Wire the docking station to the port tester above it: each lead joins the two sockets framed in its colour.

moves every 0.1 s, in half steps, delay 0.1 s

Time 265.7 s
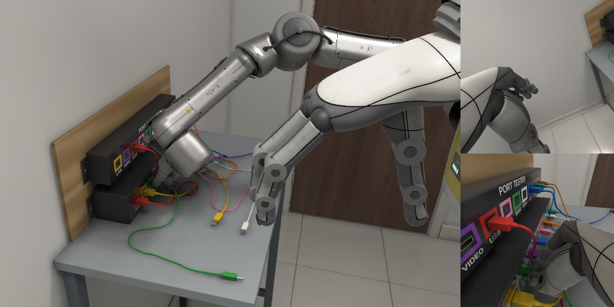C527 R460634470446582519528496596000t517539634i517560636m507548567r489547560e536547475 L524548322500600500600500491104t509510633i525388635m506387635r489387631e608531266

Rt505540479
R493500504t505540479
R505500501t505540479
R512500500t505540479
Rt505540479
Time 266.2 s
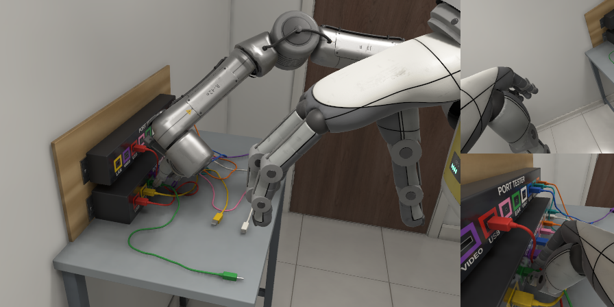C527 R460634470445582519527496596000t517539634i517560636m507548567r489547560e536546475 L523548322500600500600500491104t509510633i525388635m506387635r489387631e608531266

Rt505540479
Rt505540479
Rt505540479
R504498500t505537482i508462479m500500502r500499501
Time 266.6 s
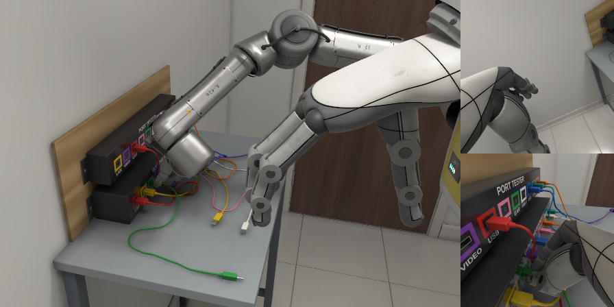C527 R460635470445581519527496596000t517539634i517560636m507548567r489547560e536545475 L524548322500600500600500491104t509510633i525388635m506387635r489387631e609531266

R501498502499500498500t502521492i504479490r500498505
R503496501t499501499i500499498m499499507r500499507
R511492499t499494501i499507500m499499511r500498509
R520482495t500498501i499503500r500498507
R527470494500498500500t499496500i499505500
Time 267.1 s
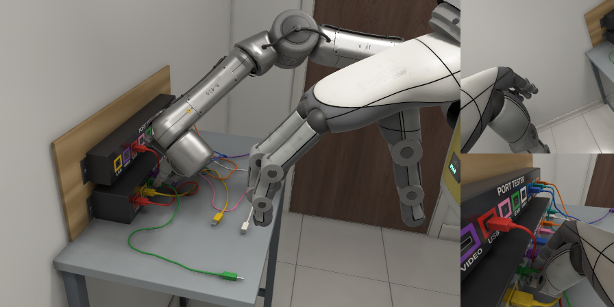C527 R460634469446582519527496596002t516537634i517563635m507547574r489545567e536545476 L524548322500600500600500491104t509510633i525388635m506387635r489387631e609531266

R529456495500492500500t499494500i499506500m500500502
R534448495500486500500
R538442494498476501500
R541438495498470501500i500502500
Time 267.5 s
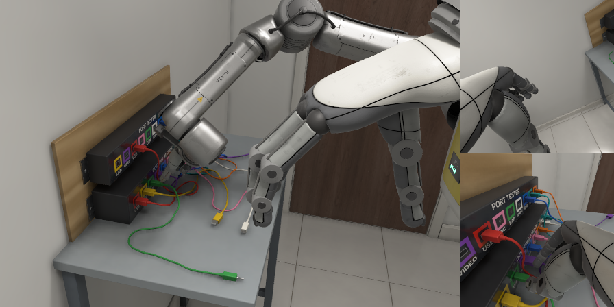C527 R466626468445582516522496597011t515531634i516570635m507547580r489543571e539535479 L524548322500600500600500491104t509510633i525388635m506387635r489387631e609531266

R544436496499464498500
R549440493499462498500
R554452490499462498500
R559466487500462500500
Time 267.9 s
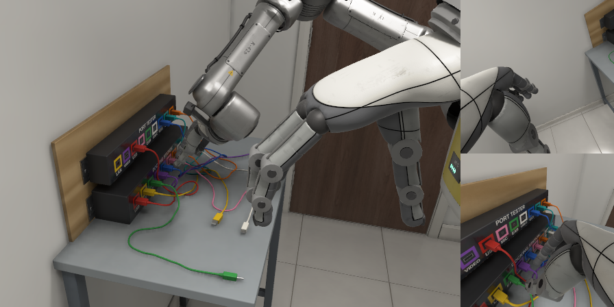C527 R475614465442582501497497600013t515530634i516571635m507547580r489543571e546519487 L524548322500600500600500491104t509510633i525388635m506387635r489387631e609531266

R564482484500462500500
R567494480497462499500
R570504478497464499500
R570508478499462498500
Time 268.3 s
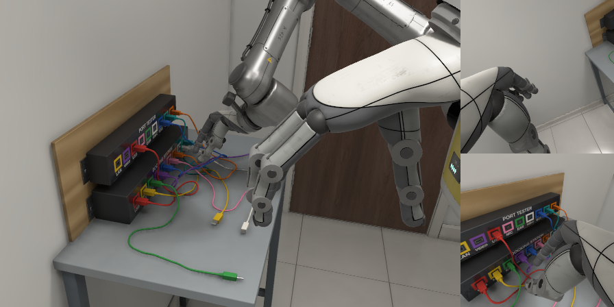C527 R487609461444582485470497595013t515530634i516571635m507547580r489543571e554509495 L524548322500600500600500491104t509510633i525388635m506387635r489387631e609531266

R569514479499462498500e516488516
R565518481500462500500
R559522482500462500500
R546526483499462498500
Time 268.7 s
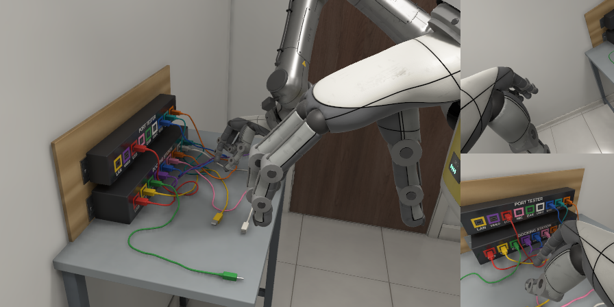C527 R501612456451582470446498584013t515530634i516571635m507547580r489543571e557507499 L524548322500600500600500491104t509510633i525388635m506387635r489387631e609531266

R528532489499462498500
R515538494497462499500
R503544498497462499500e496546558
R494548501499462498500e497562571
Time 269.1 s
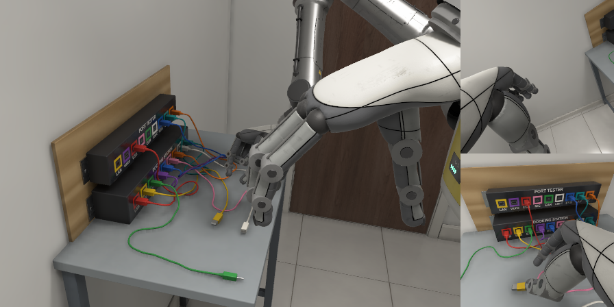C527 R508619452461582458425499566013t515530634i516571635m507547580r489543571e557510505 L524548322500600500600500491104t509510633i525388635m506387635r489387631e609531266

R489550504500464500500e499566574
R483550507498468501500e499566563
R482546508498474501500e500562553
R479540507498482501500e500558539
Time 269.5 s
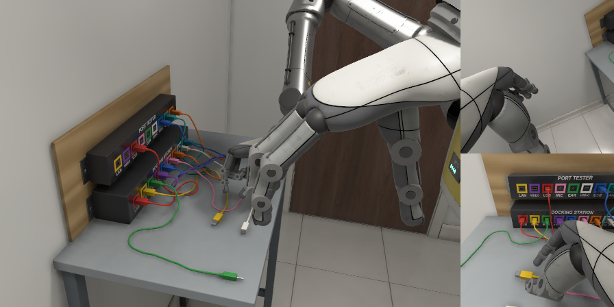C527 R507629452474582449410499545013t515530634i516571635m507547580r489543571e557523518 L524548322500600500600500491104t509510633i525388635m506387635r489387631e609531266

R481528506e499548531
R485518506500498500500e499538522
R491508505e500522516
Re500512507
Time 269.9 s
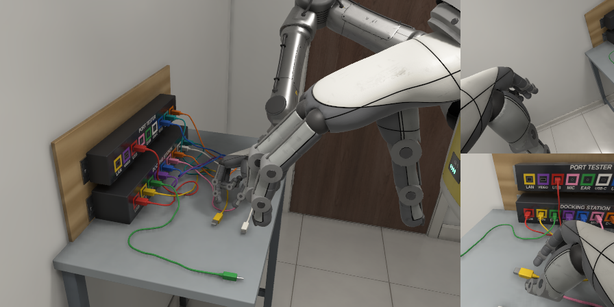C527 R503636452479582447407500537013t515530634i516571635m507547580r489543572e557532525 L524548322500600500600500491104t509510633i525388635m506387635r489387631e609531266

hold
hold
R497502499
R494504497e497516502
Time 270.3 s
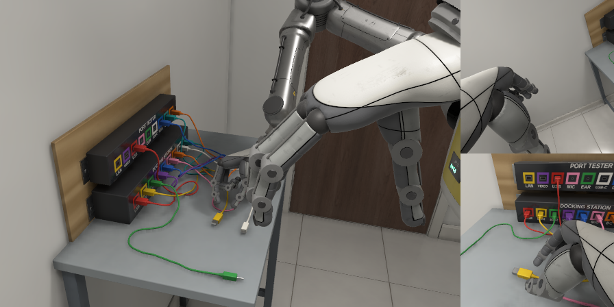C527 R502636453479582447407500537013t515530634i516571635m507547580r489543572e557534526 L524548322500600500600500491104t509510633i525388635m506387635r489387631e609531266

R490510494e494524506
R486514492e490528499
R488516491
R493518492
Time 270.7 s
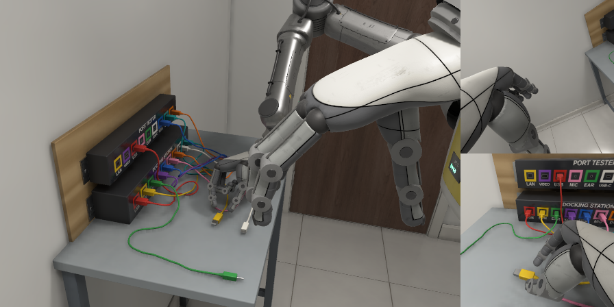C527 R500639451479582447407500537013t515530634i516571635m507547580r489543571e556538526 L524548322500600500600500491104t509510633i525388635m506387635r489387631e609531266

R497516495
R500514496
R501510497
R502508499
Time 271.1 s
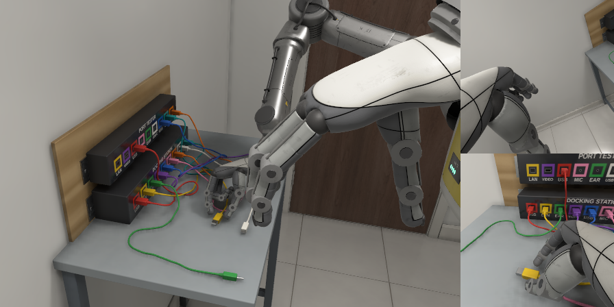C527 R498642449479582447407500537013t515530634i516571635m507547580r489543572e554541525 L524548322500600500600500491104t509510633i525388635m506387635r489387631e609531266

hold
hold
Rt501504500i500497500
Rt501505500i500495500
